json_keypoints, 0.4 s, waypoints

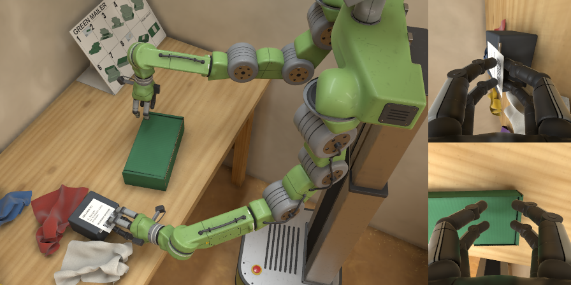R 635 -79 960, 8 0 -100, 0 -100 0, 35, tips 19 -25 147, 18 26 147, -18 25 147, -18 -25 147. L 619 324 899, 91 -27 -31, -30 9 -95, 6, tips 18 10 146, 18 -12 147, -18 -10 147, -18 11 147. Base. Camera 232 900 2113, 10 -61 -79, -98 -19 2
{"right": {"points": [626.3, -78.7, 1079.4, 635.3, -50.9, 959.8, 635.4, -106.2, 959.8], "thumb": [18.8, -25.4, 146.8], "index": [18.4, 25.8, 147.2], "middle": [-18.4, 25.1, 147.0], "ring": [-18.4, -25.2, 146.9]}, "left": {"points": [509.0, 356.2, 936.4, 614.7, 325.5, 887.0, 622.4, 323.2, 911.3], "thumb": [18.2, 9.7, 146.5], "index": [18.4, -11.9, 146.8], "middle": [-18.4, -10.1, 147.0], "ring": [-18.4, 10.8, 146.7]}, "base": [0.0, 0.0, 0.000]}

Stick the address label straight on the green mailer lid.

{"right": {"points": [626.6, -78.6, 1079.2, 635.6, -50.8, 959.6, 635.8, -106.3, 959.5], "index": [18.4, 25.3, 147.3], "middle": [-18.4, 25.2, 147.0], "ring": [-18.4, -25.3, 146.9]}, "left": {"points": [509.0, 356.3, 936.5, 615.6, 325.3, 889.7, 621.5, 323.5, 908.7], "thumb": [18.2, 4.7, 146.5], "index": [18.4, -5.6, 146.8], "middle": [-18.4, -3.3, 146.2], "ring": [-18.4, 4.4, 146.8]}}
